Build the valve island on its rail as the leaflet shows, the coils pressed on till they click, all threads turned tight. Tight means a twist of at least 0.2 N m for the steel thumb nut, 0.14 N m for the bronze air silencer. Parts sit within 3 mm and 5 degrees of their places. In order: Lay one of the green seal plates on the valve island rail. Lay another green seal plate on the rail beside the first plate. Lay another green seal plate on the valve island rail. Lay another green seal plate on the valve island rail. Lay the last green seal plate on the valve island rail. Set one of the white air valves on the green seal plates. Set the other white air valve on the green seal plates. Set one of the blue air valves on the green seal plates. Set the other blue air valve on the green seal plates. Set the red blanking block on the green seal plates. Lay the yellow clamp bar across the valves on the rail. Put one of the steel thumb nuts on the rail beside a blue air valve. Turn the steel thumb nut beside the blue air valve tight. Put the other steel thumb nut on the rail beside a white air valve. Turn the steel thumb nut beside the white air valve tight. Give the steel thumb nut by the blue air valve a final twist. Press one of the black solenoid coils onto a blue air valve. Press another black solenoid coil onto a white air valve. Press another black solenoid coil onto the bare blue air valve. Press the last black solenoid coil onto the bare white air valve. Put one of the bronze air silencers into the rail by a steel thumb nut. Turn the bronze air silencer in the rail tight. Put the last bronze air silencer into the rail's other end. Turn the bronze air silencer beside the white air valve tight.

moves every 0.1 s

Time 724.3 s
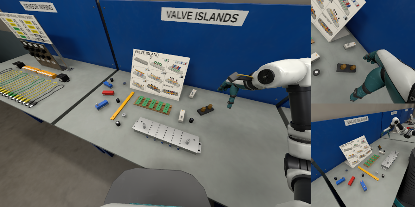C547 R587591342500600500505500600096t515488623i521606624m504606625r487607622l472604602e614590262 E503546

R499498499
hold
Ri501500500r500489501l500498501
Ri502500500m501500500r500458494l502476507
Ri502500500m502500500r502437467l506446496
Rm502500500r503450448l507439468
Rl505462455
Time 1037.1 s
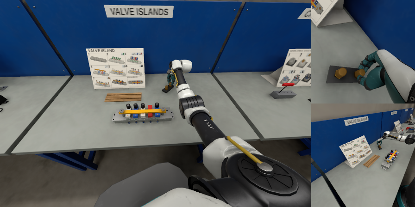C547 R536630425500600500460500591014t515533623i523562625m506562624r490540563l479539557e543588324 E477546

R499478498r500500497
R499466498r500500497l500500498
R499454498t502515495m500494498r500500497l500500498
R499447498
R499452498
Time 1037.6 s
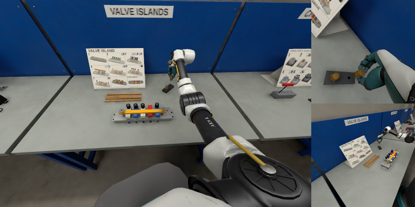C547 R535612425500600500460500591013t515533623i524562625m506561624r490540558l479540553e543583326 E477546

R500464498t502516495r500501498l500501498
R500481498
Ri498490497m500493498
R499498498m500493497r499502499l500501499
hold
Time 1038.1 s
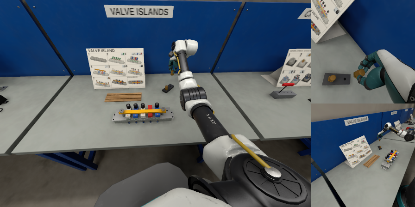C547 R536603425500600500460500591013t515533623i524562625m506561624r490541556l478541551e542579328 E477546

hold
hold
B496498501
B487495502
B477491504
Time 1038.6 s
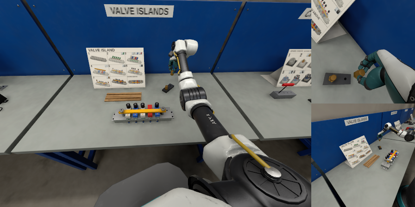C548 R536603424501600499459501591013t515533623i524562625m506561624r490542556l478542551e544579327 E477546

B471488505
B474489505
B485494503
R494501503500500500500
hold
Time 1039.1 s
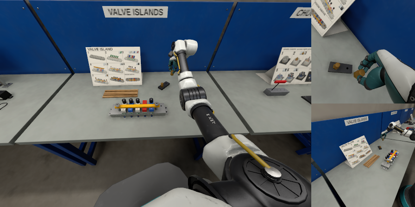C547 R534602426500600501460499591013t515533623i524562625m506561624r490542556l478542551e540579330 E477546

R495501503
hold
hold
hold
hold
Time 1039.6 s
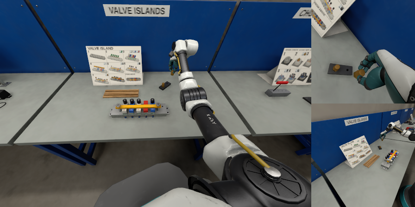C547 R536603425500600500460500591013t515533623i524562625m506561624r490542556l478542551e543579328 E477546

hold
R494498486500495500500
R491498470500488500500
R488498457500483500500t501517494i498489496m500492497r500501500
R485497448500479500500
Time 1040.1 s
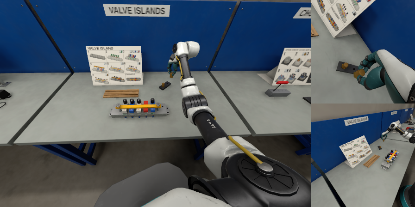C547 R532603415500600501447500585013t515533623i524562625m506561624r490542556l478542551e547589323 E477546

R482498442499476500500
R480498440499474500500
R479498439499474500500
R480499439499474500500
R481503440498474501500
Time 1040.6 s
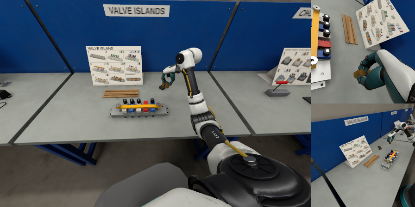C547 R522603384501600502415500552013t514533623i524561625m506561624r490543556l478542551e559603313 E477546

R481510442498475501500
R486525455499481500500
R491539472499489500500
R495540487499495500500t502515495i498491497m500493497
R498532495t502513496i499492497m500494497
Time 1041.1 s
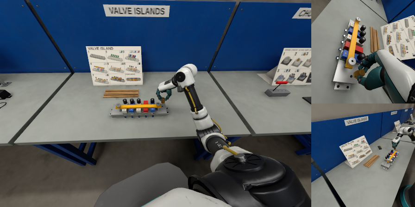C547 R516618365501600501404500526013t514533623i524561625m506561624r490543556l478542551e565614301 E477546

R499517498t502511497i499493498m500495498
R500505499
hold
hold
R499500499
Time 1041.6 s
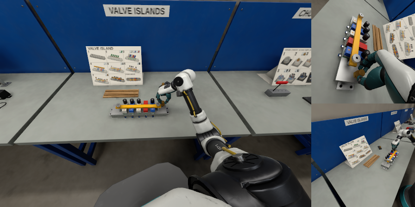C547 R516623365500600500403500526014t515533624i524561625m506561624r490543556l478542551e565615298 E477546

R498502499500499500500
R498504499
R499505499
hold
hold
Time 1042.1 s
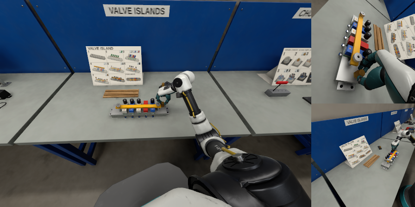C547 R516625365500600500403500525014t515533624i524561625m506561624r490543556l478542551e565616298 E477546

Rt502513496
Rt502512497
R499499498500503500500
R499499498500518500500
R499499498500535500500
R499498498500543500500t503514495i498492497m499494497
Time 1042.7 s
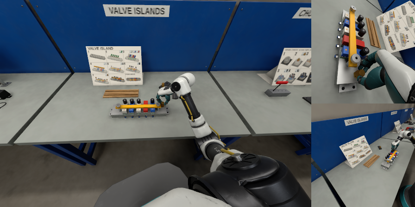C547 R516625365500600500413500549014t514533624i524561625m506562624r490543556l478542551e563620293 E477546

R498498498500544500500t504516494i498491497m499493497
R498498498501545500500t504518494i498490497m499492497
R498498498501545499500m500492497
R498498498500545499500t504519494m500492497
R498498498500541499500
